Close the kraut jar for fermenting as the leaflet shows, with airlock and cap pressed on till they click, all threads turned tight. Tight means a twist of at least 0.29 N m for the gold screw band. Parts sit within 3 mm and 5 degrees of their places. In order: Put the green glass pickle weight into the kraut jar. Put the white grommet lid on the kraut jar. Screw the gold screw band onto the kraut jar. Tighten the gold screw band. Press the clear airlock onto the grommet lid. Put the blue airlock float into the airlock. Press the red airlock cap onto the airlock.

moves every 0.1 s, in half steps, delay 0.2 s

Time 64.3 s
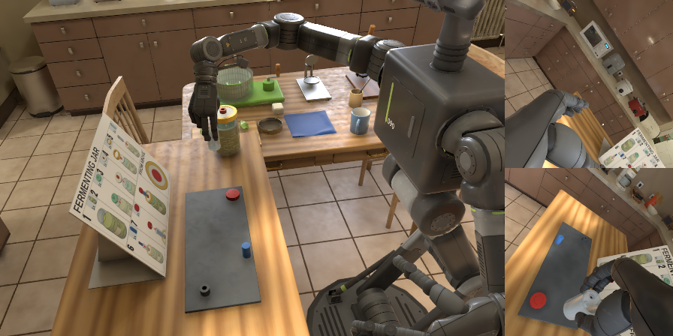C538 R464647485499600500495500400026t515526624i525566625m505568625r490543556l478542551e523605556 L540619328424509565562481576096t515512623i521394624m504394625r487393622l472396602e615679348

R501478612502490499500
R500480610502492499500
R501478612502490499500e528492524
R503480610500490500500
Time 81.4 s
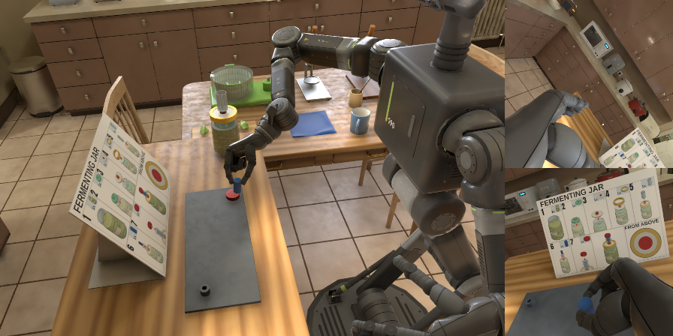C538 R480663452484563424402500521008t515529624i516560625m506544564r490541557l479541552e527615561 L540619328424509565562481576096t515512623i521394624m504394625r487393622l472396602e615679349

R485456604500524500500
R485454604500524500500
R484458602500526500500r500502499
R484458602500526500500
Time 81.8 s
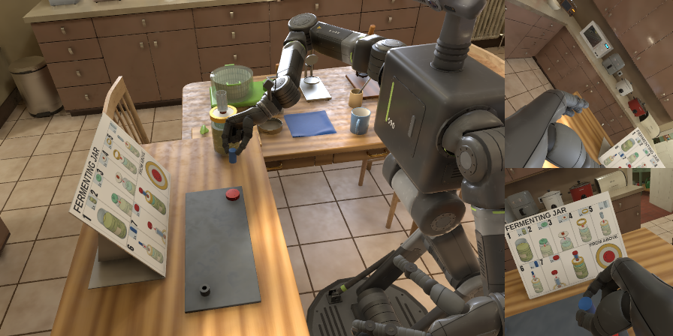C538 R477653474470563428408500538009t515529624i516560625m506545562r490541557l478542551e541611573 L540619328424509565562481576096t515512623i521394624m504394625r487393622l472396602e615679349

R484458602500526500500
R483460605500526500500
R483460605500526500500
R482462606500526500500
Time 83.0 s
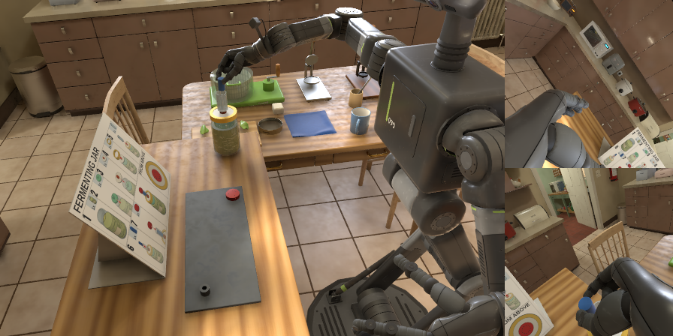C538 R467632537437563454440500580009t515529624i516560625m506545562r490543556l478542551e574612586 L540619328424509565562481576096t515512623i521394624m504394625r487393622l472396602e615679349

Re502504499
hold
hold
hold
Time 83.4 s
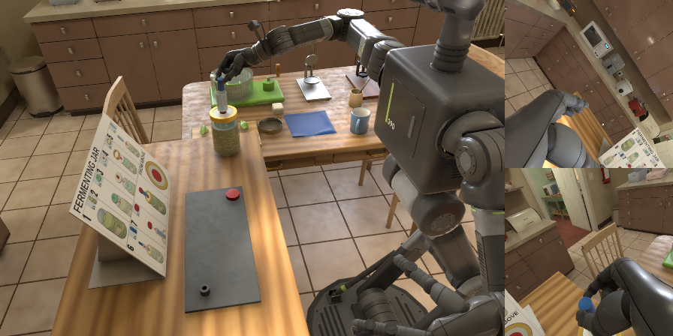C538 R466635539437562454441500581009t515529624i516560625m506545562r490543556l478542551e575613586 L540619328424509565562482576096t515512623i521394624m504394625r487393622l472396602e615679348

hold
hold
R496500495
hold
hold
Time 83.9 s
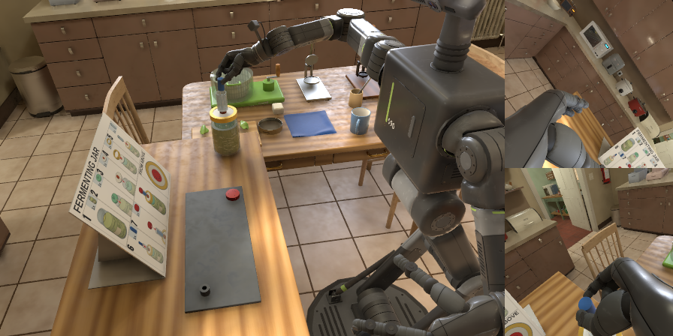C538 R466635539437562454441500581009t515529624i516560625m506545562r490543556l478542551e575613586 L540619328424509565562481576096t515512623i521394624m504394625r487393622l472396602e615679348

R497500500
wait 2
R494510499500500503500
R494520499499500506500
R496532501
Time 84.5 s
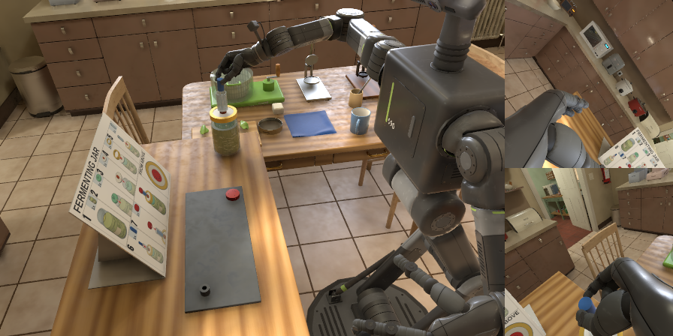C538 R466635538437562454441500581009t515529624i516560625m506545562r490543556l478542551e574613586 L540619328424509565562481576096t515512623i521394624m504394625r487393622l472396602e615679348

R497536500
R499532498
R499522498
R499512498
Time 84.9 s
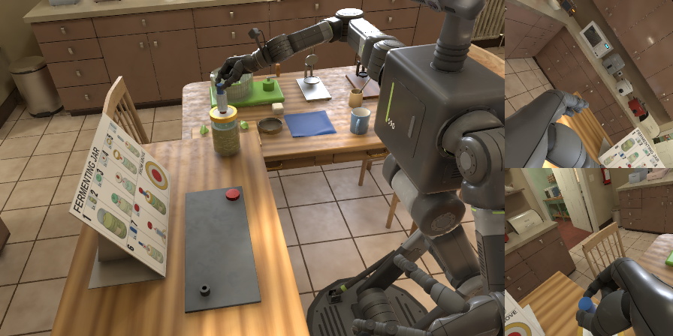C538 R465642538435561454441499581009t515529624i516560625m506545562r490543556l478542551e575613586 L540619328424509565562481576096t515512623i521394624m504394625r487393622l472396602e615679348

hold
hold
Rt501508498i501493498
Rt500503499i500498499
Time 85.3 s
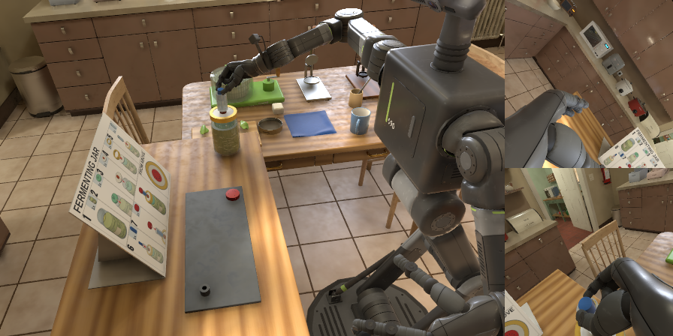C538 R466644538435561454441499581009t515529624i516560625m506545562r490543556l478542551e575613586 L540619328424509565562481576096t515512623i521394624m504394625r487393622l472396602e615679348

Rt500499500i500501500
Rt500499500i500501500
Rt500498500i500502500
Rt500498500i500502500
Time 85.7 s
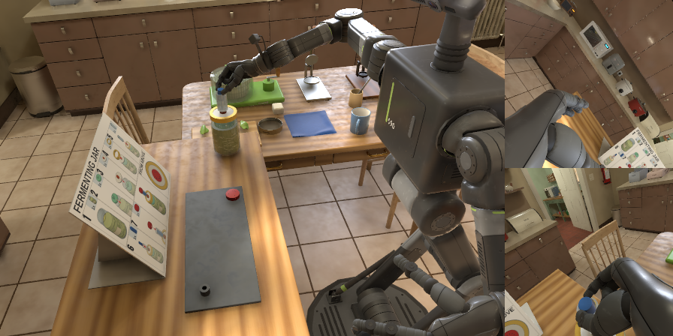C538 R466644538435561454441499581011t515528624i515562625m506545562r490543556l478542551e575613586 L540619328424509565562481576096t515512623i521394624m504394625r487393622l472396602e615679348

Rt500496500i499503500
Rt500498500i499505500m500500502r500499502l500499502
Rt500499500i500504500m500499507r500498506l501497503
Rt500501500i500503500m500499505r500499505l500498505
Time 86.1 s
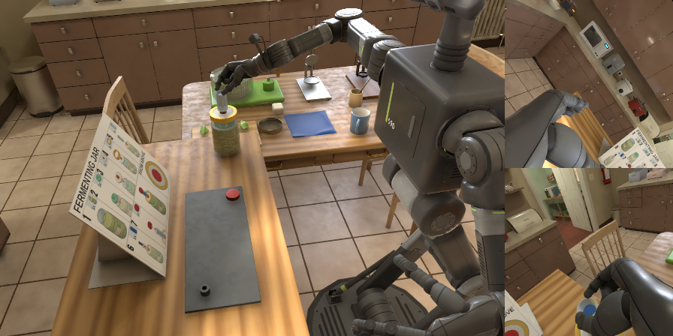C538 R466644538435561454441499581015t515524624i515565625m506545562r490543556l478542551e575613586 L540619328424509565562481576096t515512623i521394624m504394625r487393622l472396602e615679348

R497496500m500499507r500499503l500499503
R497478500m500500505r500500502l500500502
R497460500m500500505r500500502l501500502
R499454498r500500502
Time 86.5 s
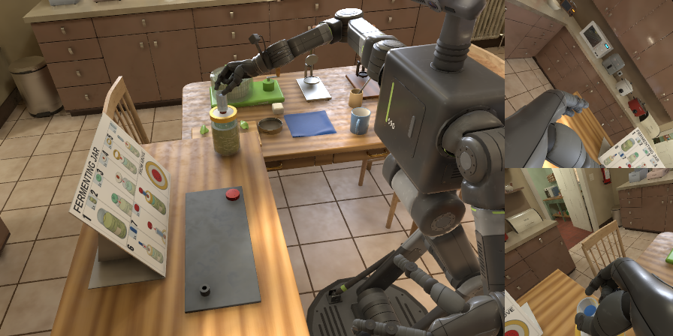C538 R466644538435561454441499581016t515525624i515569625m507543570r490541561l478539556e575613586 L540619328424509565562481576096t515512623i521394624m504394625r487393622l472396602e615679348

R499460498r500500502l500500502
R499476498r500500502l500500502
hold
Rr500499501
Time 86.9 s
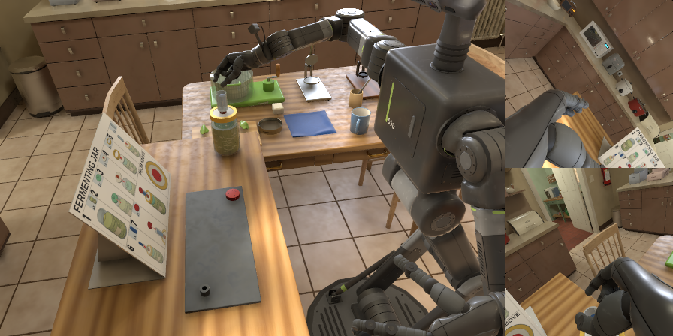C538 R466635538435561454441499581016t515525624i515569625m507543574r490541564l479539558e575613586 L540619328424509565562481576096t515512623i521394624m504394625r487393622l472396602e615679348

R497500500r500499501
hold
Rt500499500i500502500m500500501
Rt500491502i500511502m499501512
Rt500478502i503523502m498515535
Rt500470500i506529499m498542546
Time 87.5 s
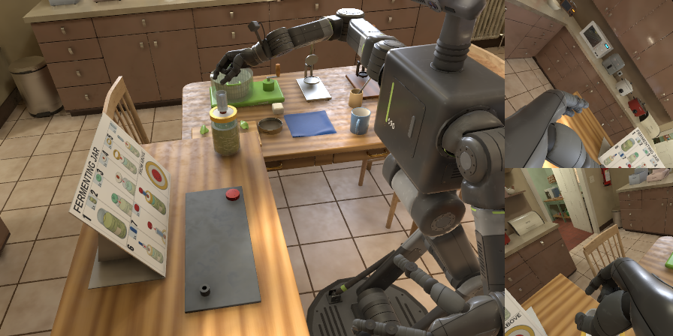C538 R466635538435561454441499581021t515522625i515573626m506543578r490540566l479539559e575613586 L540619328424509565562481576096t515512623i521394624m504394625r487393622l472396602e615679348

Rt500473497i506522497m500553535
Ri506513497m502545514
Rm502525502
hold
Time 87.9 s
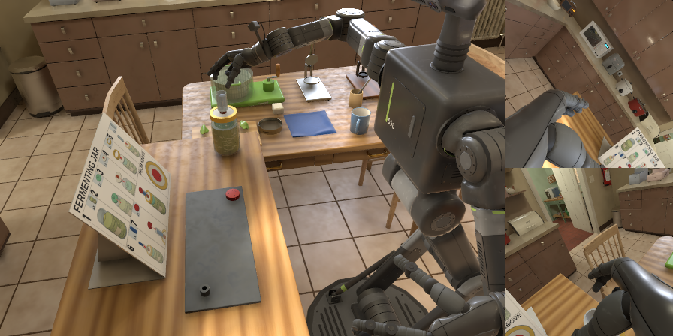C538 R466635538435561454441499581095t515490624i522604625m505596626r490540566l479539559e575613586 L540619328424509565562481576096t515512623i521394624m504394625r487393622l472396602e615679348

hold
R500496483504496495500t500505501i500492501m500494499
R503492460509492488500t500510501i500486501m500488499
R504486432517486482500t500513501i500486500m500488500
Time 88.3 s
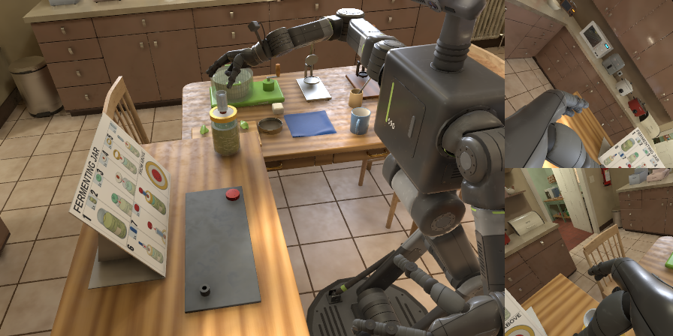C538 R466635538436562454441499580096t515489623i524603625m506604625r490540566l479539559e574613586 L540619328424509565562482576096t515512623i521394624m504394625r487393622l472396602e615679348

R503486410522482476500t500513500i500489500m500488500
R505490396527480472500t500511500i500495500m500494500
R506498391528478471500t500505500i500496500m500495500
R506506391530476470500t500502500i500499500m500499500e392462446
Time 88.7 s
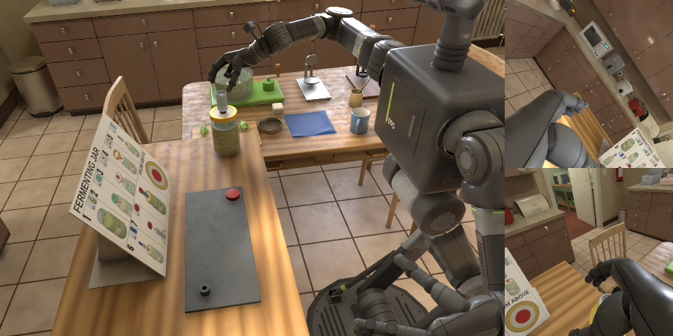C538 R468633521452577458432498573067t515506624i524587625m506589625r490540566l479539559e559610582 L540619328424509564562481576096t515512623i521394624m504394625r487393622l472396602e615679348

R505516394530478470500t500505500i500497500m500497500r500500499l500500499
R508526397531478474500t500499500i500499500m500500501r499500500l500500501
R509540401530478477500t500504500i500497500m500497500l501500500
R506554408532478479500t500499500i501500500r500500501l500500501
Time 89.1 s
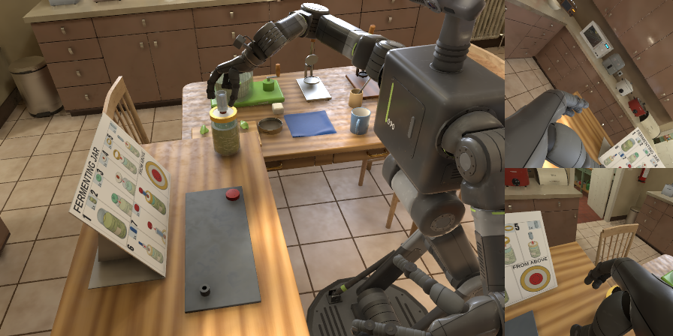C538 R470636502473591468422498562061t515510624i524584625m506587625r490540565l479539559e542604573 L540619328424509564562481576096t515512623i521394624m504394625r487393622l472396602e615679348

R507564415532480479500i500501500
R505574424532480479500t500499500i500501500e430496410
R505582434528480481500
R504584449520486487500
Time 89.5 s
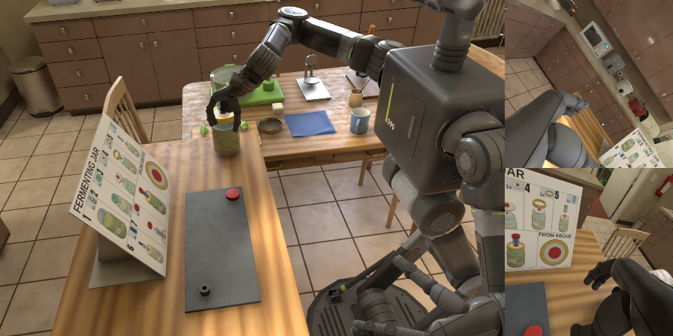C538 R472650482493599490412499547060t515509624i524584625m506584625r490540566l478539560e520601551 L540619328424509564562481576096t515512623i521394624m504394625r487393622l472396602e615679348

R504586462512492493500
R504584475
R503584480e484538472
R503586488
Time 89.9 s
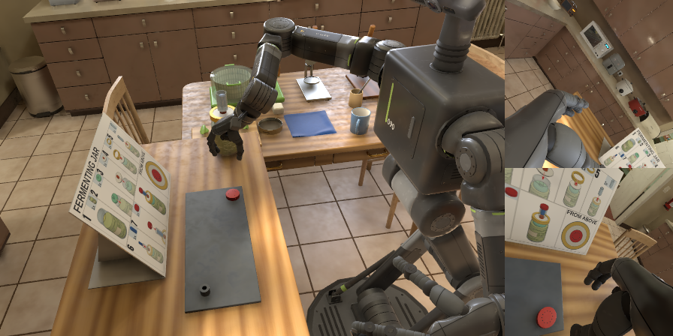C538 R473668473500600501409500541060t515509624i524584625m506584625r490540566l478539560e512607540 L540619327424509565562481576096t515512623i521394624m504394625r487393622l472396602e615679348

R503586490
R502582496
R500574497
R501552502e498524491
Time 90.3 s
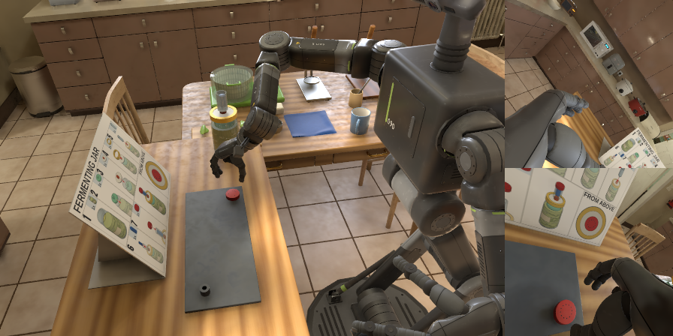C538 R474685471500600500409500541060t515509624i524584625m506584625r490540566l478539560e511616536 L540619328424509565562481576096t515512623i521394624m504394625r487393622l472396602e615679348

R501530502e499512496
R500512503e500504500
Re500502500
hold
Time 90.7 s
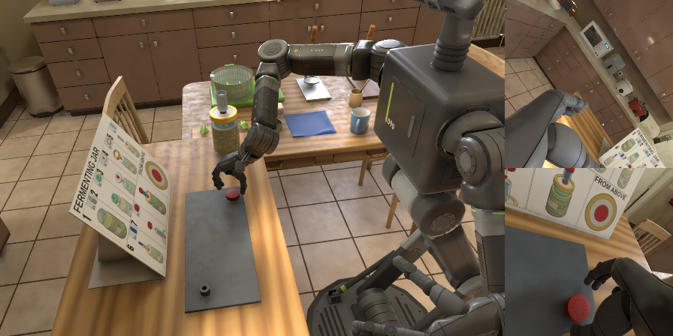C538 R474693471500600500409500541060t515509624i524584625m506584625r490540566l478539560e510620534 L540619328424509565562481576096t515512623i521394624m504394625r487393622l472396602e615679348

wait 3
R502498503
R502496506
hold
R500498503
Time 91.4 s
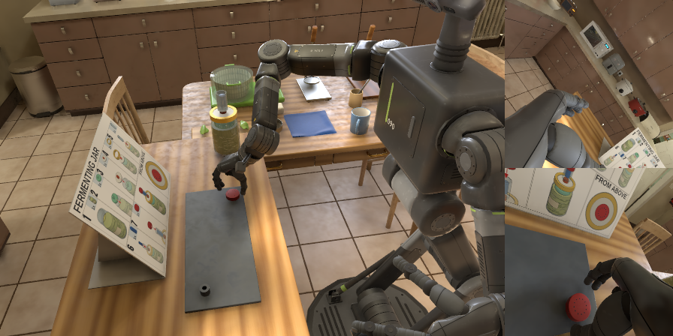C538 R474693471500600500409500541060t515509624i524584625m506584625r490540566l478539560e511620535 L540619328424509565562481576096t515512623i521394624m504394625r487393622l472396602e615679348

hold
hold
R501512502
R501524502t500503500i500497500m500497500
R500526500t500505500i500495500m500495500
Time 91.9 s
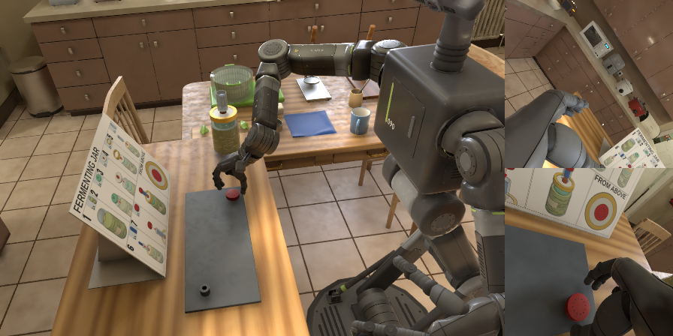C538 R474694471500600500409500541060t515509624i524584625m506584625r490540566l478539560e511620535 L540619328424509565562481576096t515512623i521394624m504394625r487393622l472396602e615679348

R500520500i500495500m500495500
R501512502t500504500i500495500m500495500
Rt500504500i500495500m500495500
Rt500504500i500495500m500495500
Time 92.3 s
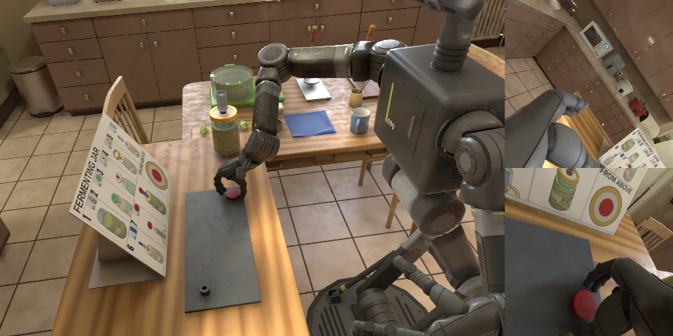C538 R474698471500600500409500541050t515514624i524579625m506578625r490540566l478539560e511623534 L540619328424509565562481576096t515512623i521394624m504394625r487393622l472396602e615679348

Rt500504500i500495500m500495500
Rt500504500i500495500m500495500
Rt500505500i500495500m500495500
Rt500505500i500495500m500495500
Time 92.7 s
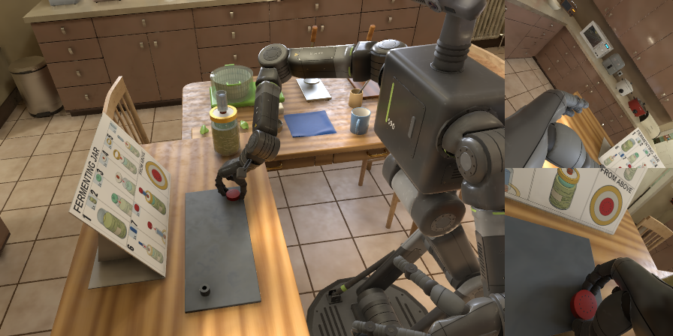C538 R474698471500600500409500541041t515516625i524572625m506572625r490540566l478539560e511623534 L540619328424509565562481576096t515512623i521394624m504394625r487393622l472396602e615679348

R500490503t500501500i500495500m500501500
R500472503t500507499i499498499m500498499r500500499l501500499
R500446503t501514498i499496499m500495498r500500497l501500497e500468510
R499418506t501515497m500494498e502456516
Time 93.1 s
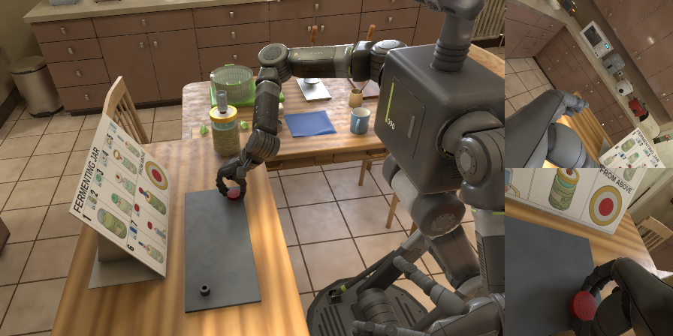C538 R474696471500600500409500541038t515517625i524569626m506571625r490540566l479539560e511622534 L540619328424509565562481576096t515512623i521394624m504394625r487393622l472396602e615679348

R499398508t501513498i499494499r500500497l501500497e504446519
R499392516t501513498i499492498m500493498r500500497e510444527 Le500500500
R496392525t501514497i499491498m500492498r500500497l501500498e515446534
R495396536t501516497m500491498r500500497l500500498e522448543
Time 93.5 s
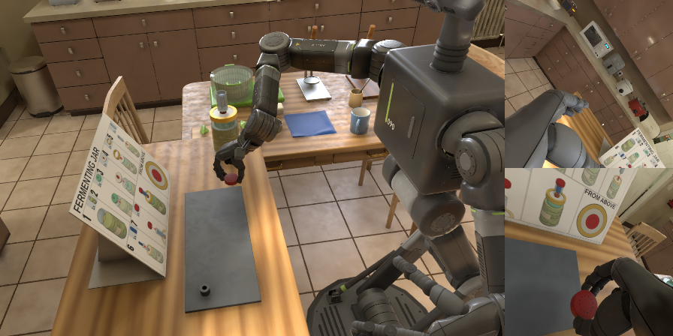C538 R474677472500600500409500541036t515519624i524570625m506571625r490540562l479539556e512612538 L540619328424509565562481576096t515512623i521394624m504394625r487393622l472396602e615679348

R493404550t501517497i499491498r500500497l500500498e529452548
R492414566l500500498e538462561
R490424580r500501498l500501498e546474568
R488440594e554484572
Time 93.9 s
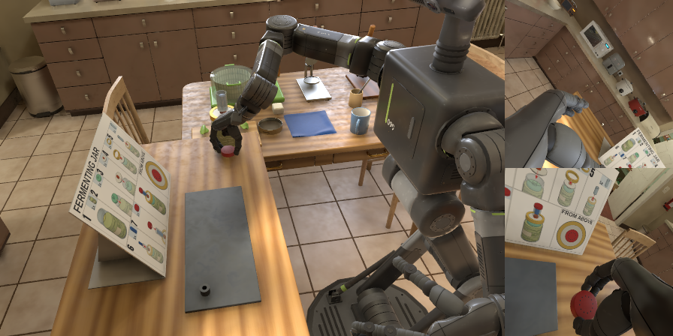C538 R473658482500600500409500541036t515519624i524569625m506570625r490540559l479539553e517602548 L540619328424509565562481576096t515512623i521394624m504394625r487393622l472396602e615679348

R487452600e558492571
R487454602i499492498r499501499l500501499e562496569
R485458601t502518496e561500562
R485462604t502519496i499491498r500501499l500501499e563502558
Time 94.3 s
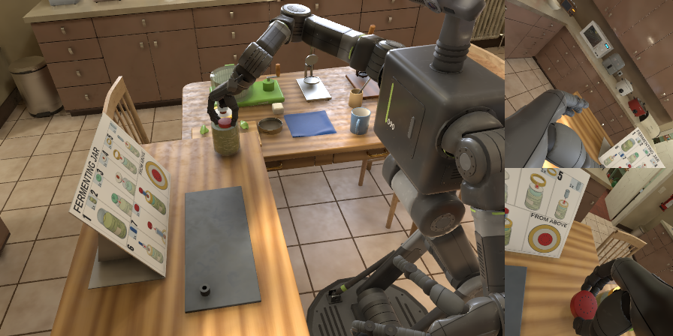C538 R470646502500600500409500541036t515519624i524569625m506570625r490541557l479540552e529600562 L540619328424509565562481576096t515512623i521394624m504394625r487393622l472396602e615679348

R486466605r500501499l500501499
R485466604m499491497r500502499
R485472601
R485482596
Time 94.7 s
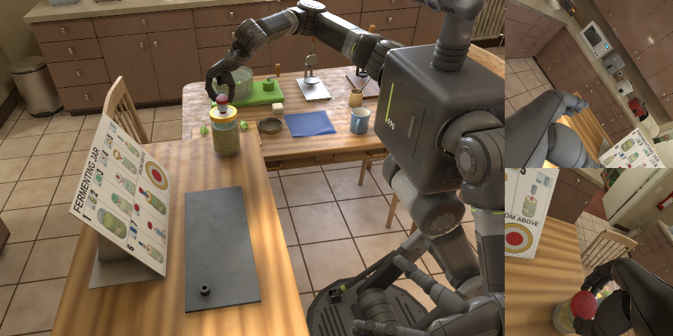C538 R467639523500600500409500541036t515519624i524569625m506570625r490542556l478542551e541601573 L540619328424509565562481576096t515512623i521394624m504394625r487393622l472396602e615679348

R490498573
R494518539
R498522511
R499514498
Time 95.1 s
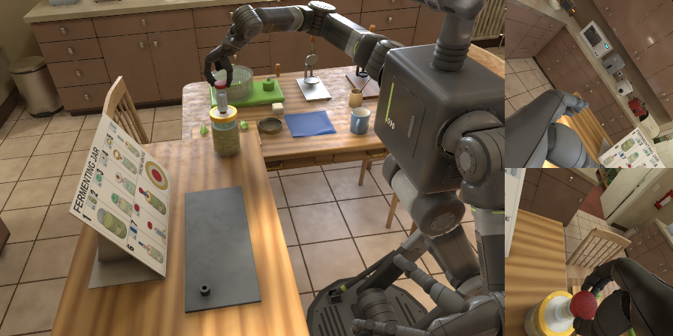C538 R465638538500600500409500541036t515519624i524569625m506570625r490543556l478542551e548604577 L540619328424509565562481576096t515512623i521394624m504394625r487393622l472396602e615679348

R499504498
hold
hold
hold
hold
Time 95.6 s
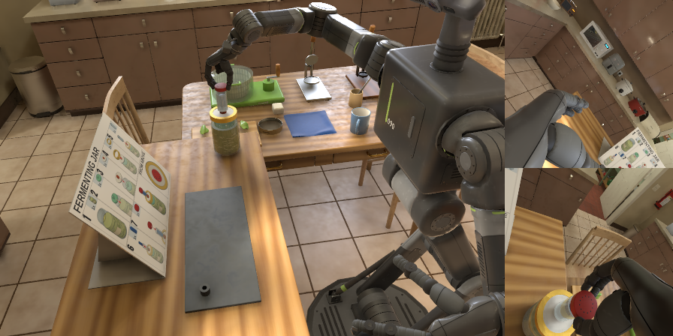C538 R465640538500600500409500541036t515519624i524569625m506570625r490543556l478542551e549605578 L540619328424509565562481576096t515512623i521394624m504394625r487393622l472396602e615679348

R498498497
hold
hold
R499500498
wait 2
R497506500499500498500
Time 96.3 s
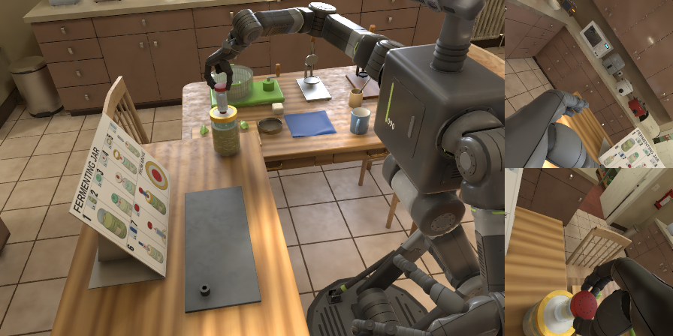C538 R465640538500600500409500541036t515519624i524569625m506570625r490543556l478542551e548605577 L540619328424509565562481576096t515512623i521394624m504394625r487393622l472396602e615679348

R497512500498500497500
R497516500
R497518500
R500516500
R500512500
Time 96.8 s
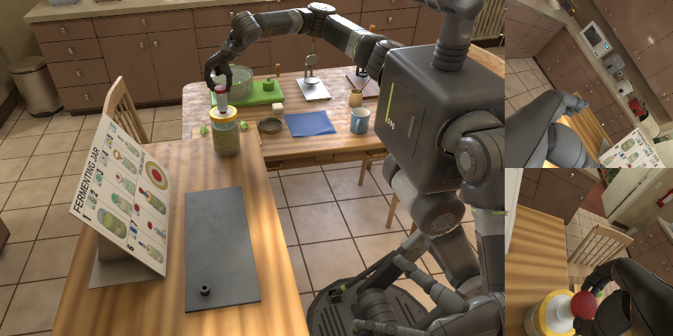C538 R465643538501600499409502541036t515519624i524569625m506570625r490543556l478542551e548605577 L540619328424509565562481576096t515512623i521394624m504394625r487393622l472396602e615679348

R500506500
hold
hold
hold
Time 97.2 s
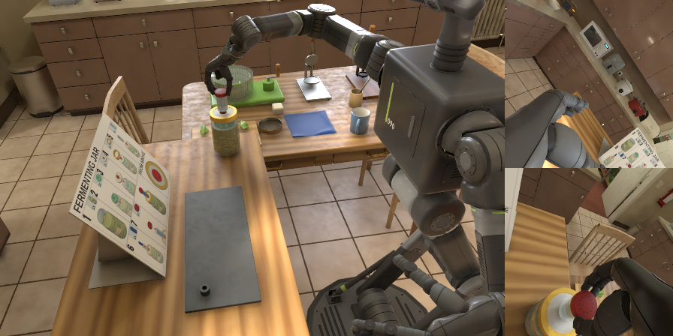C538 R465645538501600499409501541036t515519624i524569625m506570625r490543556l478542551e548606577 L540619328424509565562481576096t515512623i521394624m504394625r487393622l472396602e615679348

Rt500509499i499495499m500495499
Rt501500500i500499500m500499500
Rt500499500i500501500m500501500
Rt500499500i500502500m500502500
Rt500499500i500502500m500502500
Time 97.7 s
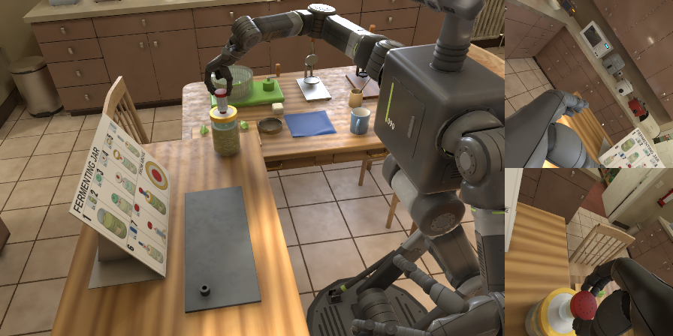C538 R465645538501600499409502541039t515517625i524571626m506571626r490543556l478542551e548606577 L540619328424509565562481576096t515512623i521394624m504394625r487393622l472396602e615679348

Rt500498500i500503500m500503500
Rt500495500i500508500m500507500r500499504l500499503
Rt500497500
Rt500499500r500498506l501498506
Rt500501500i499501500r500500504l500499503
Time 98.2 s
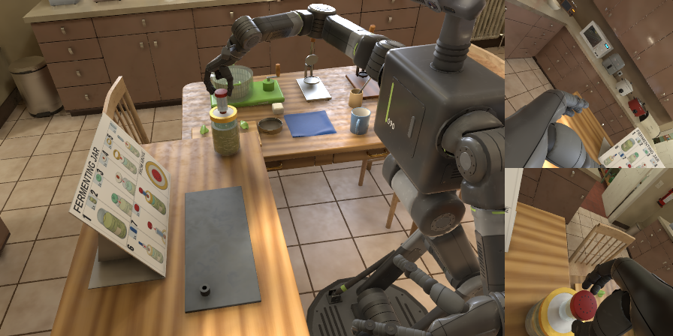C538 R465645538501600499409501541049t515513625i524577626m506577626r490542558l478541552e548606577 L540619328424509565562481576096t515512623i521394624m504394625r487393622l472396602e615679348

R499492498r500501503l500500503
R499480498r500500502l500500502
R500476500
R502482499m501500500r500499501l501500501
